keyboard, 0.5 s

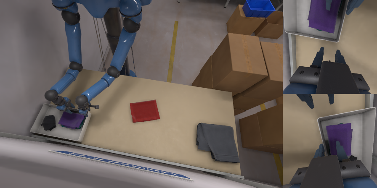R -554 1029 332, 16 98 -12, -18 -9 -98, 40. L -425 1029 308, -19 98 -5, 18 9 98, 40. Base. Camera 1186, 0 91 42, 100 0 0

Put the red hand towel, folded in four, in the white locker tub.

B -16 131 0.0
